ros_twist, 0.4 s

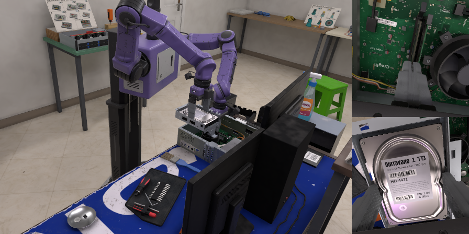R 390 -200 973, 0 0 -100, 30 95 0, 89. L 434 -21 807, 1 0 -100, -30 -95 0, 1. Base. Camera 706 -1216 1532, -33 81 -49, 91 42 7

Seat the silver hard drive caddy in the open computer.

right_twist: {linear: {x: 0.000, y: 0.000, z: 0.000}, angular: {x: 0.00, y: 0.00, z: 0.00}}
right_gripper: {position: 0.094}
left_twist: {linear: {x: 0.001, y: 0.000, z: -0.002}, angular: {x: 0.01, y: 0.02, z: 0.00}}
left_gripper: {position: 0.000}
cmd_vel: {linear: {x: 0.000, y: 0.000}, angular: {z: 0.000}}
